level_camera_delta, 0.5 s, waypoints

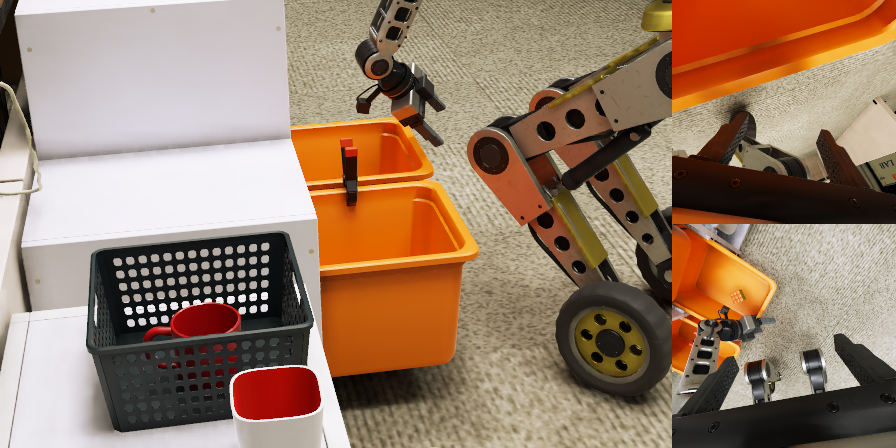R 170 415 2152, 0 100 0, 59 0 81, 110. L 174 805 2037, 58 75 32, 11 -46 88, 79. Camera 1170, -1 45 89, 100 3 0

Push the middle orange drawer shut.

R500500500 L493527498501500512500
